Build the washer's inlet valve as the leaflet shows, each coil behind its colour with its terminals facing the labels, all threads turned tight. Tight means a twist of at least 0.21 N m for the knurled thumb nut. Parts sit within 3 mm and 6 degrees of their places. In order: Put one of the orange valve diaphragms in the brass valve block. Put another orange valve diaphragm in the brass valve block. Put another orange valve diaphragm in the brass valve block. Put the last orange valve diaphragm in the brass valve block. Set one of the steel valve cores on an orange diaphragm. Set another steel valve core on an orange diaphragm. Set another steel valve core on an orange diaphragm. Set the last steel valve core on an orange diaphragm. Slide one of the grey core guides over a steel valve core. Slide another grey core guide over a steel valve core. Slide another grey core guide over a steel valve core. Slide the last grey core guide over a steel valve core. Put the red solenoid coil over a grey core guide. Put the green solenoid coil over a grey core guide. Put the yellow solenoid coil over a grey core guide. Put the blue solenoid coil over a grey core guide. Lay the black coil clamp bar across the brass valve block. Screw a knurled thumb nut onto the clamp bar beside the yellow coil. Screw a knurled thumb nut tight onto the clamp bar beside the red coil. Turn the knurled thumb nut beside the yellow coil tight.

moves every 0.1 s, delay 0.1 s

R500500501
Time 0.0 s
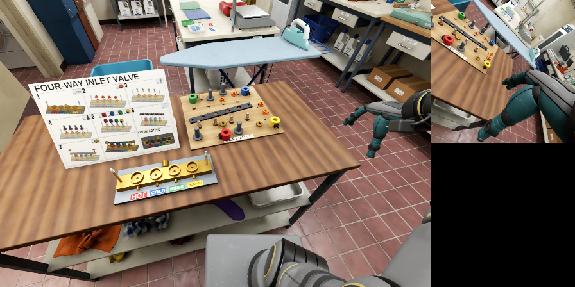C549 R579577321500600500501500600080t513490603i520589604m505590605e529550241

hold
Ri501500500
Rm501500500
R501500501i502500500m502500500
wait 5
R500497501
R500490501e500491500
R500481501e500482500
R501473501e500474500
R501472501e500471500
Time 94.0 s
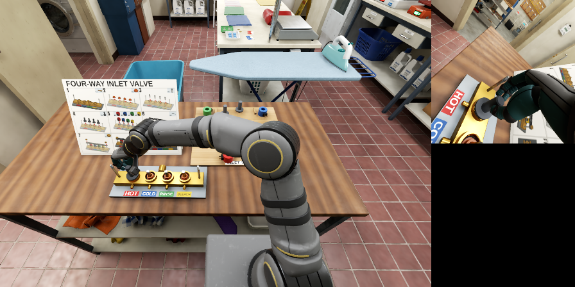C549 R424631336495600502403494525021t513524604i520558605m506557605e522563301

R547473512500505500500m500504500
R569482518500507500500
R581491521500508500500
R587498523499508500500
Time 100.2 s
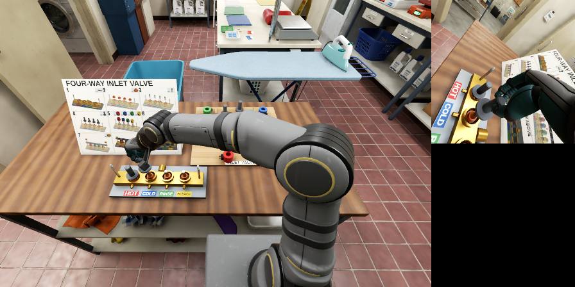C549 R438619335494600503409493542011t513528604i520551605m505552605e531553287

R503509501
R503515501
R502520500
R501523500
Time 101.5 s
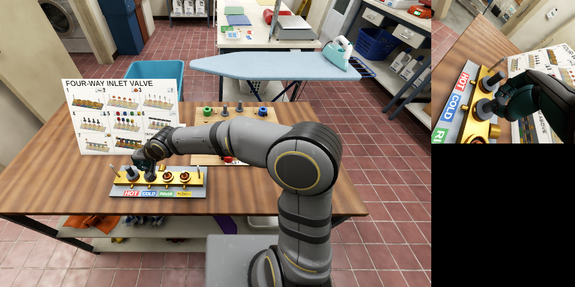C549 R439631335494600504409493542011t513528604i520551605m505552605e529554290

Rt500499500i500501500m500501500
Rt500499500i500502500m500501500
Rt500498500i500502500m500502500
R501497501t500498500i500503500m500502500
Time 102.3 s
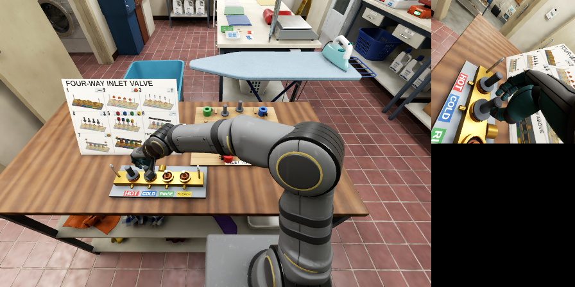C549 R439628336494600504410493542025t512521604i521558605m505559605e530554289

R542458555498520504500
R548458563498522504500t500498500
R551459566498524504500
R553459567498524504500
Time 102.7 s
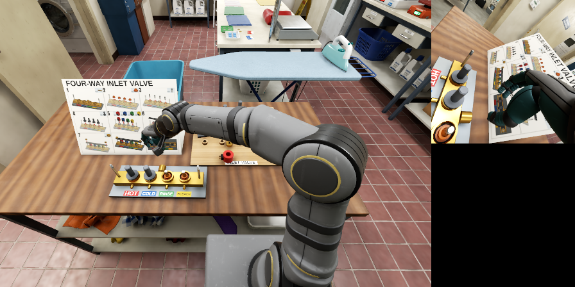C549 R449616350491600503418491557038t512515604i520565605m506565605e534552286

R553460568498525505500
R553464568499524505500
R554479569499525505500
R554497570500524505500
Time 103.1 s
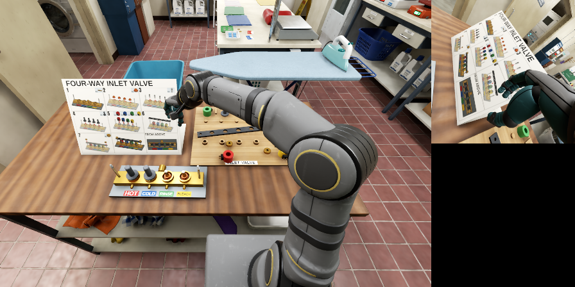C549 R465604370487599504436489576038t512514604i520565605m506565605e537553288

R554517569500525505500
R553530568501524504500
R552538567501524504500
R551542566501524504500
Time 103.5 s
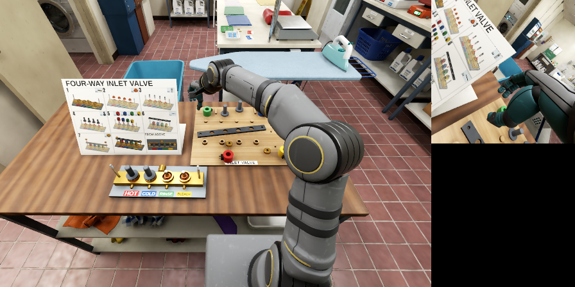C549 R481605391483598507458487590038t512514604i520565605m506565605e538557296

R551544566501525505500
R550546565502525505500
R548545563502524504500
R545544559503522504500
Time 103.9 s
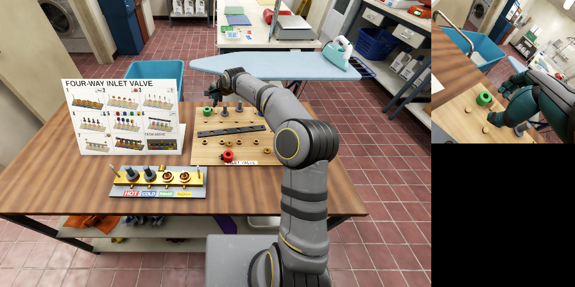C549 R497618411481597512483485597038t512514604i520565605m506565605e538567307

R536540547502518503500
R526536534502513502500
R514525519
hold
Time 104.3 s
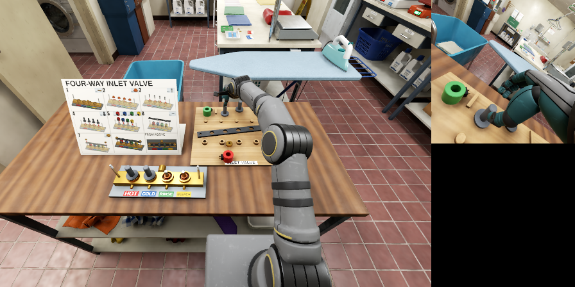C549 R509631427480597517504483599038t512514604i520565605m506565605e536580317

R503505503501502500500
hold
hold
hold
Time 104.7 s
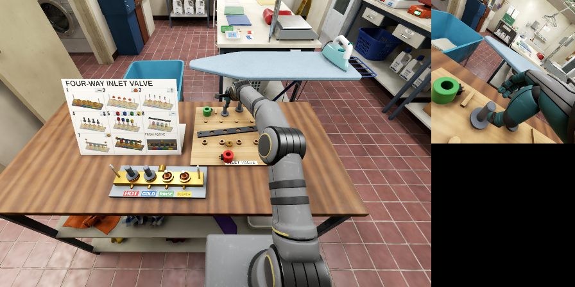C549 R511634430481596519508482598038t512514604i520565605m506565605e535583319

R498505499t500503501i500498500m500497500
R496511499t500508501i500492500m500491500
R496515499t500512500i500488500m500488500
R497515499t500512500i500488500m500489500
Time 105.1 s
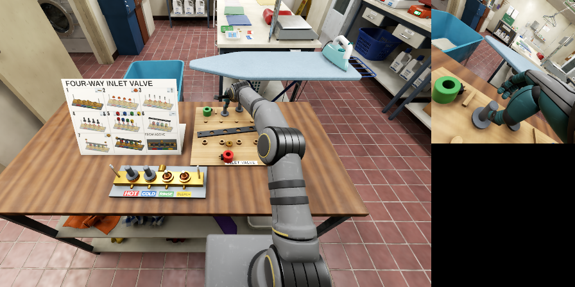C549 R510636429481596519508482598030t512518605i520561605m506560606e535583319

R499510499t500505500i500495500m500494500
R500506499t500503500i500496500m500497500
Rt501503499i500499500m500498499
Rt501509497i499496499m500495498
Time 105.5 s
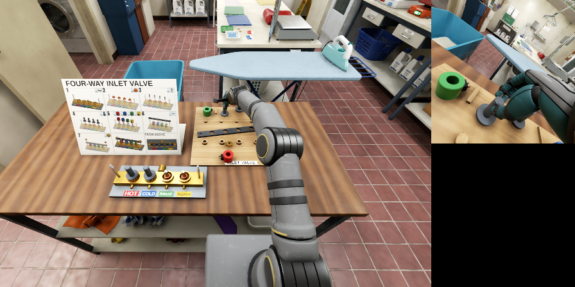C549 R509639429481596519508482598015t512525605i520553606m506552606e534584319

Rt502514495i499493498m499493497
hold
Rt501513495i499492497m499493496
R500497499t501514496i499491497m500491497
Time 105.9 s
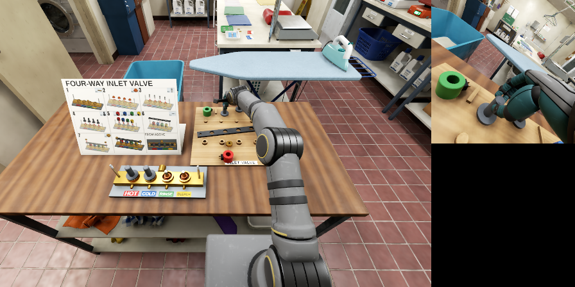C549 R509639429481596519508482598011t513528604i520552605m505552605e534584319

R498487495500497500500
R493476488500493500500m500492497
R483470469499484500500e521469482
R471469449499475499500t500512496i499495498m500495497
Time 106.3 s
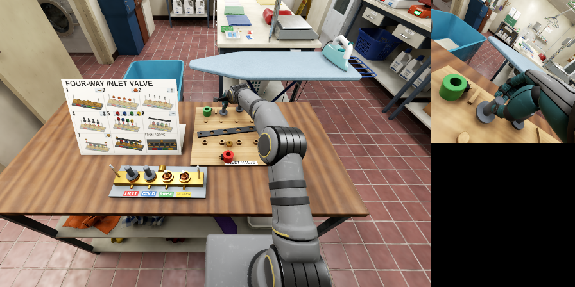C549 R508636427480596518504482598011t513527604i520551605m505550605e535582318

R461471432499467498500t500509497i499496499m500496498
R455473422499462498500t500507498i499497499m500497499
R452476418499460497500i499498499
R452478417499459497500t500508498i499497499
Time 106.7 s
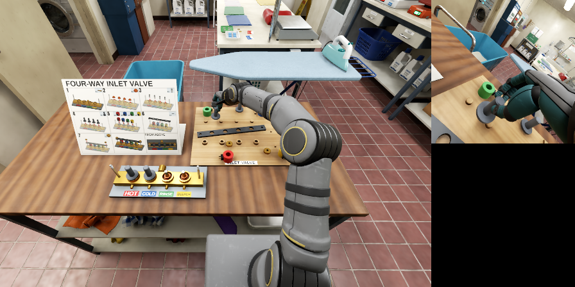C549 R497628408477597510473484595012t512526604i520551605m505551605e544570310

R451479416500459497500
R452481416500459498500t501509497i499496499m500495498
R451483416500459498500t501510497i499495499e521495486
R452485416500460498500t501509497e517499492
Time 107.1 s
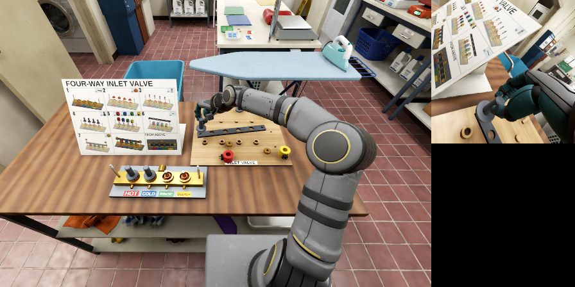C549 R482622383478598501436485575012t512527604i520552605m505551605e552563301

R451486416500460498500t501510497m500494498
R452488416500460498500
R452489417500460498500m500495498
R454492421500462498500t501509498
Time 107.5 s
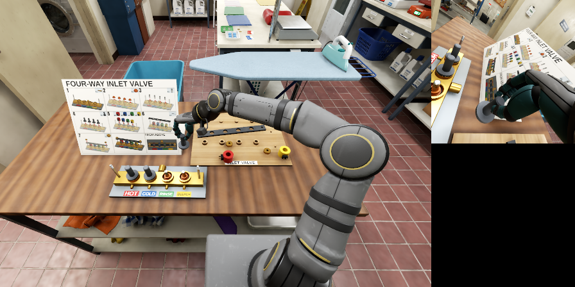C549 R467618357482598493411487543012t512527604i520551605m506551606e556563299

R462499434500469499500t500508498i499496499
R472506451500476500500
R484508471500486500500t500508498i500497499m499496499
Rt500507498m499497499
